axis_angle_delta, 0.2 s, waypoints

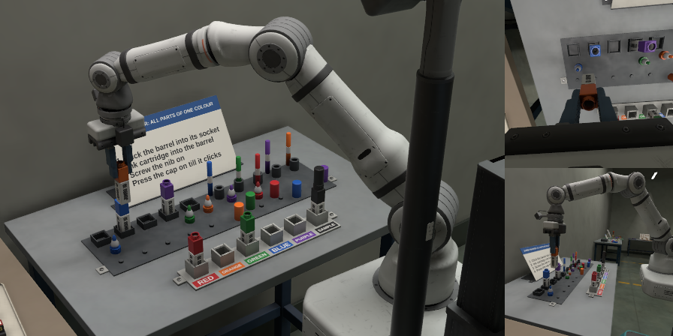R 577 383 200, 1 0 -100, 8 -100 0, 23. Base. Camera -820 907 1036, 74 -45 -49, -52 -85 -1

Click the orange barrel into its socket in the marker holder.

position: -4.3 -4.0 -0.6; rotation: -0.63 0.75 -0.23 0.2; gripper: 0.0
